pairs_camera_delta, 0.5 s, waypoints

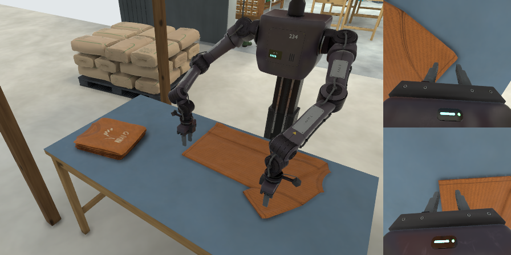R -24 74 1434, 1 83 56, 57 -47 68, 40. L 315 297 1103, 1 82 57, -57 47 -67, 44. Base. Camera 962, -1 -82 -57

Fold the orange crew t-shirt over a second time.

R: position x=+1 y=+35 z=+23 rotation rx=+0.0 ry=-0.1 rz=-0.1 | L: position x=+0 y=+35 z=+23 rotation rx=-0.1 ry=+0.0 rz=+0.0 | base forward=+0 left=+0 turn_left=+0.0
